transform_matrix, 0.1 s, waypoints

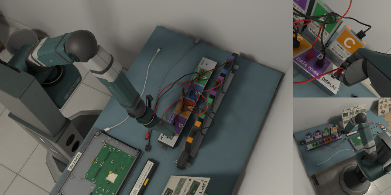R 110 -527 70, 3 -4 -100, 3 -100 4, 0, tips 16 39 123, 18 56 124, 7 45 63. Base. Camera -318 -781 1431, 36 28 -89, 49 -87 -7
matrix: 0.999 0.026 0.031 0.110 0.027 -0.999 -0.036 -0.527 0.030 0.037 -0.999 0.070; gripper: 0.000; thumb: 0.016 0.039 0.123; index: 0.018 0.056 0.124; middle: 0.007 0.045 0.063
base: 0.000 0.000 0.000

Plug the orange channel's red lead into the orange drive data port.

matrix: 0.999 0.028 0.022 0.107 0.029 -0.999 -0.044 -0.530 0.021 0.044 -0.999 0.129; thumb: 0.019 0.056 0.116; index: 0.020 0.039 0.116
base: 0.000 0.000 -0.001
